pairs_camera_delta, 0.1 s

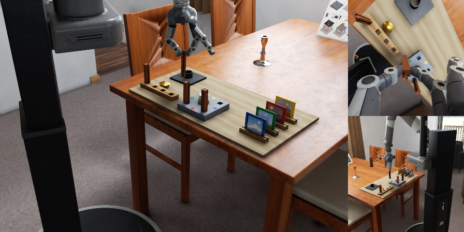R 37 -252 1566, 6 87 49, 100 -8 1, 12, tips 0 -18 175, 30 103 173, 0 17 178, -30 105 171. Base. Camera 765, -1 -87 -49

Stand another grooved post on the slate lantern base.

position x=+48 y=+18 z=-28 rotation rx=+0.1 ry=+15.3 rz=+8.5 grip=-12 thumb thumb_x=+0 thumb_y=+13 thumb_z=-5 index index_x=+0 index_y=+5 index_z=-3 middle middle_x=+0 middle_y=-20 middle_z=-8 ring ring_x=+0 ring_y=-6 ring_z=+3 | base forward=+0 left=+0 turn_left=+0.0
